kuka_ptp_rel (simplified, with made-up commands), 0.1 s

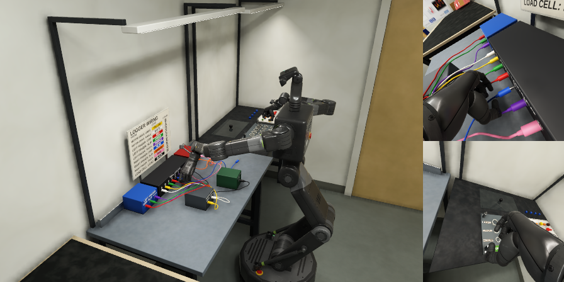R joints 105 125 -102 125 71 -58 37, 264 -533 1018, 8 15 -99, 87 -49 0, 17, tips 17 24 106, 17 69 108, 6 43 74, -10 40 66, -22 39 60. L joints 76 21 -102 65 53 -88 146, 583 226 854, 22 -6 -97, -3 -100 5, 11, tips 18 -29 107, 17 -68 109, 6 -43 74, -10 -40 66, -21 -39 60. Torso joints 354. Base. Camera -268 1770 1947, 36 -83 -43, -92 -39 -1

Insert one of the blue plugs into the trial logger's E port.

R: GRIP(17.1)
L: GRIP(10.3)
L: SET_index({index_x 0.0, index_y 1.9, index_z -0.2})
